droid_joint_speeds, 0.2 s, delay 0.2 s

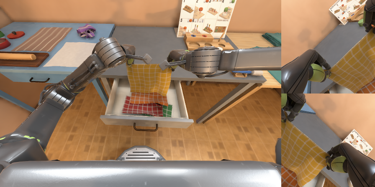R joints 114 49 -112 131 -135 69 -93, 480 -147 972, 28 -1 -96, 95 12 28, 0, tips 22 63 116, 22 75 128, 5 40 120, -10 43 56, -22 42 51. L joints 60 21 -51 119 24 -100 50, 507 43 978, 28 -2 -96, -94 19 -28, 0, tips 9 -41 124, 18 -48 125, 6 -45 63, -10 -43 56, -22 -42 51. Torso joints 349. Base. Head 0 54. Camera 95 -1 1307, 58 0 -81, 0 -100 0

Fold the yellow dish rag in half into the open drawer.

[-0.07, 0.03, -0.04, 0.11, -0.07, 0.01, 0.06, 1.00, 0.000, 0.000, 0.000, 0.000, 0.000, 0.000, 0.000, 0.000, 0.000, 0.000, 0.000, 0.000, 0.000, 0.000, 0.000, -0.07, 0.08, -0.09, 0.12, 0.02, 0.00, 0.11, 1.00, 0.000, 0.000, 0.000, 0.000, 0.000, 0.000, 0.000, 0.000, 0.000, 0.000, 0.000, 0.000, 0.000, 0.000, 0.000, 0.002, 0.000, 0.000, 0.00, 0.00, 0.00]
